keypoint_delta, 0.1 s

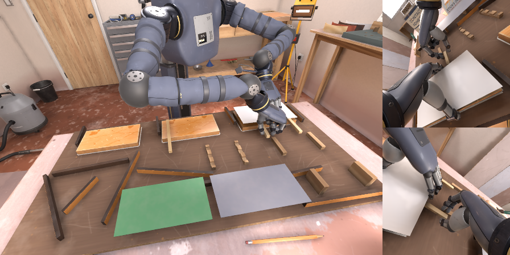R 255 432 490, 0 100 0, 100 0 4, 20, tips 15 29 124, 24 64 126, 6 64 125, -10 40 66, -22 39 59. L 274 441 618, 0 100 0, -15 0 99, 96, tips 16 19 119, 21 -115 119, 4 -113 121, -13 -114 117, -28 -106 101. Base. Camera 482, -4 63 78, 100 6 0

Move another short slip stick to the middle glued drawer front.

R500506500508500499493500498t500504500i500494500m500495500r500500500l501499500 L500500500t500498501i500503501m500500500r500500500l500500500
